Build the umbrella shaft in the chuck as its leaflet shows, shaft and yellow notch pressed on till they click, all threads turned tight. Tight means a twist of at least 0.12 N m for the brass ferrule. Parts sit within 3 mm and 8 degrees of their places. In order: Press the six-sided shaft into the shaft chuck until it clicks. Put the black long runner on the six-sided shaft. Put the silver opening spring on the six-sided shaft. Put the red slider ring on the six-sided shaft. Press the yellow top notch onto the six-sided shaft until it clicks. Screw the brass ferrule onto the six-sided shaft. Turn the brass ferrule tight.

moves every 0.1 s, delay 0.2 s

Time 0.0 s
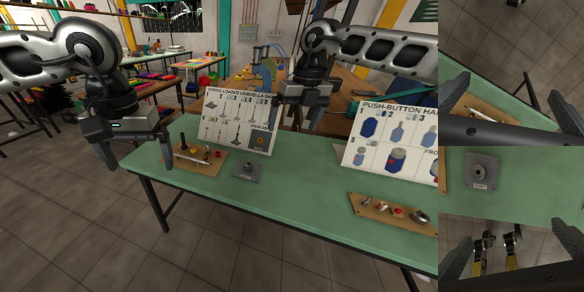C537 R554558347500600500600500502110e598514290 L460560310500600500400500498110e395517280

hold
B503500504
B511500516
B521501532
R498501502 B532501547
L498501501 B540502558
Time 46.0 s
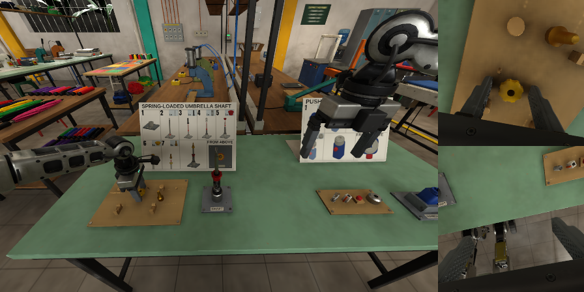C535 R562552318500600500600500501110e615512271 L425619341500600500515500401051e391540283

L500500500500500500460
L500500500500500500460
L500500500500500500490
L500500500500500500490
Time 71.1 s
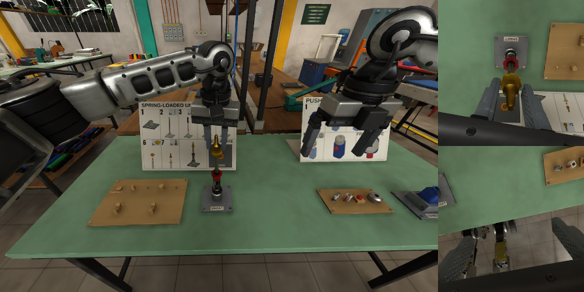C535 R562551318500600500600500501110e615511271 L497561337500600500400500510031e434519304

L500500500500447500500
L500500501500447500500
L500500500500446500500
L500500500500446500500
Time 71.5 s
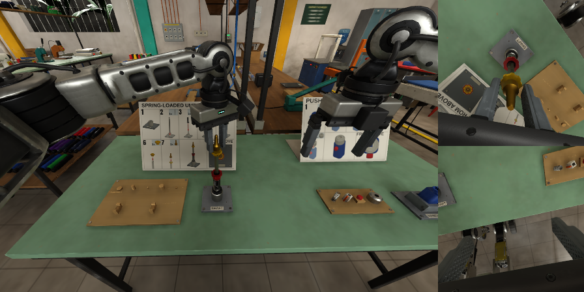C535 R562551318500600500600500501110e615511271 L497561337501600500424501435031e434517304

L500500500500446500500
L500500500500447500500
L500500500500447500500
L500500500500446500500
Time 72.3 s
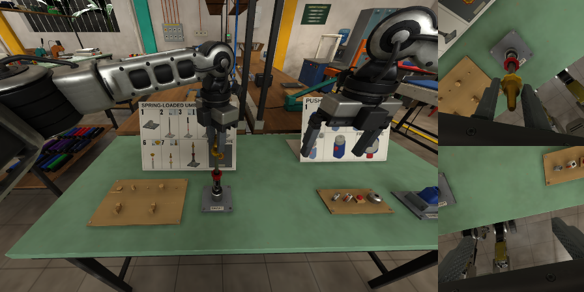C535 R562551318500600500600500501110e615511271 L497561337500600500568500426031e434515303

L500500500500446500500
L500500500500447500500
L500500500500447501500
L500500500500446501500
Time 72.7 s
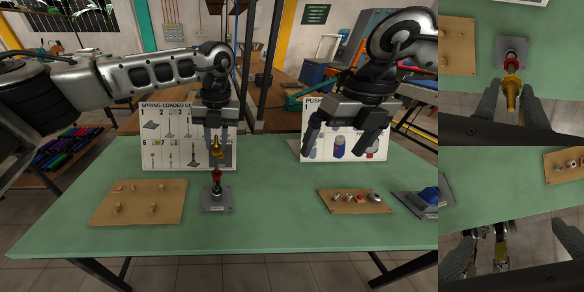C535 R562551318500600500600500501110e615511271 L497561337500600500600500498031e434513303

L500500500500446500500
L500500500500447500500
L500500500500447500500e500492498
L500500500500446500500
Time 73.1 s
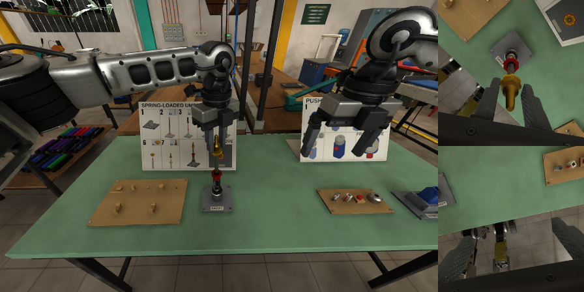C535 R562551318500600500600500501110e615511271 L497561337499600500578501563031e434512303

L500500499500450500500
L500500500500469500500
L500499500500489500500
L500500500
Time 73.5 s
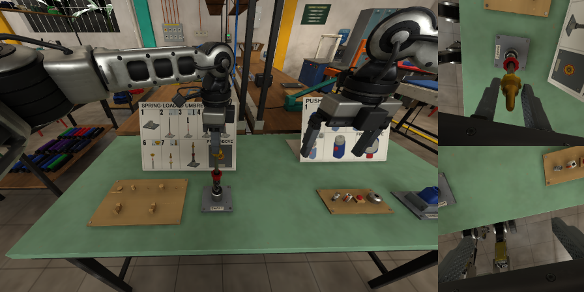C535 R562551318500600500600500501110e615511271 L497561337500600499501501600031e434509302

L500500500500500500469
hold
hold
hold
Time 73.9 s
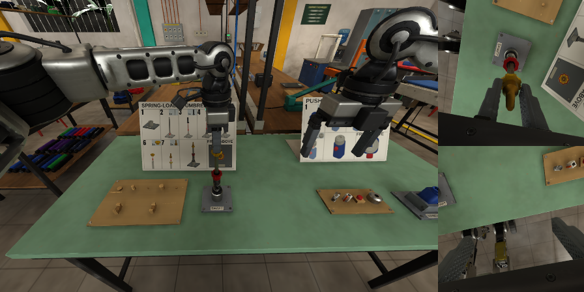C535 R562551318500600500600500501110e615511271 L497561337500600499491501600020e434509302

L500500500500504500500
L500500500500523500500
L500500500500542500500
L500500500500551500500
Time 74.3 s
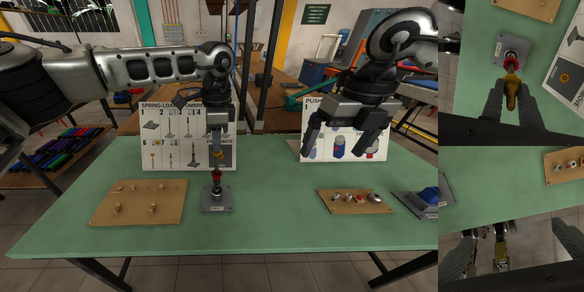C535 R562551318500600500600500501110e615511271 L497561337500600499498501600020e434509302

L500500500500553500500
L500500500500554500500
L500500500500554500500
L500500500500554500500
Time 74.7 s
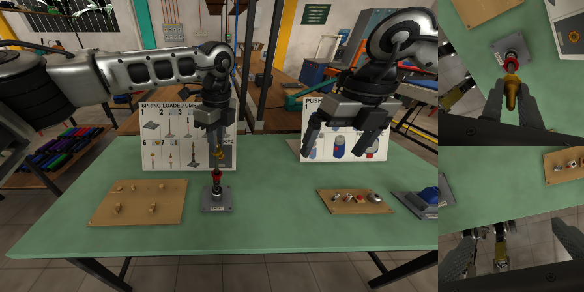C535 R562551318500600500600500501110e615511271 L497561337500600500567501574020e434511302

L500500500500554500500
L500500500500553500500
L500500500500553500500
L500500500500554500500
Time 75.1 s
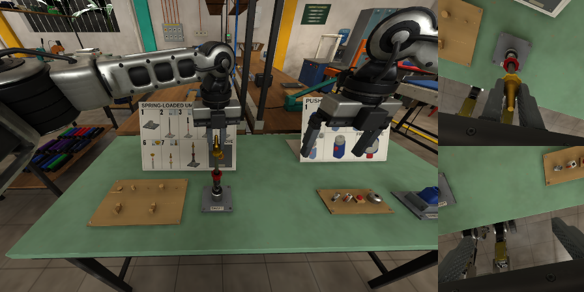C535 R562551318500600500600500501110e615511271 L497561337500600500600500503020e434513303

L500500500500554500500
L500500500500553500500
L500500500500553500500
L500500501500554500500
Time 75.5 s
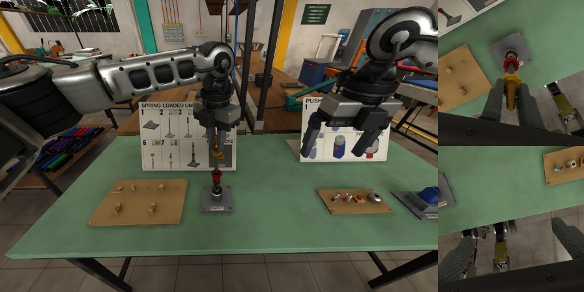C535 R562551318500600500600500501110e615511271 L497561337500600501572500430020e434515303

L500500501500554500500
L500500500500554500500
L500500500500554500500
L500500500500553500500
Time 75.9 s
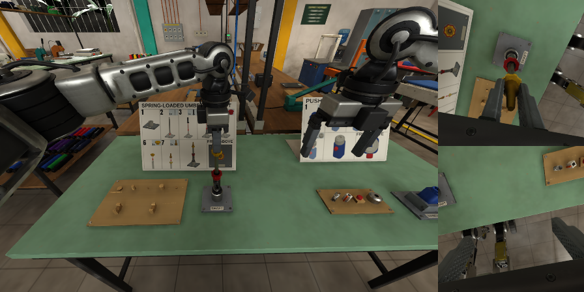C535 R562551318500600500600500501110e615511271 L497561337500600500499500400020e434516304

L500500500500553500500
L500500500500554500500
L500500501500554500500
L500500500500553500500
